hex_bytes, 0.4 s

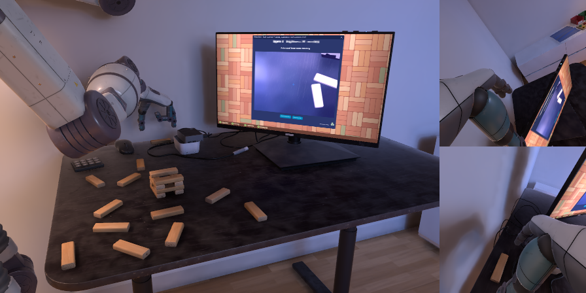R -233 345 1268, -9 96 26, 94 0 34, 67, tips 22 -1 153, 21 117 155, 9 55 93. L 101 -174 1161, 0 100 0, -86 0 -50, 119, tips 21 14 152, 30 -130 154, 6 -130 154. Camera 424, 0 32 95, 100 1 0

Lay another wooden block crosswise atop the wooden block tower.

86A851A2B80183A805703800800800800800800800800800800801800800800800000800800800800800800800800800
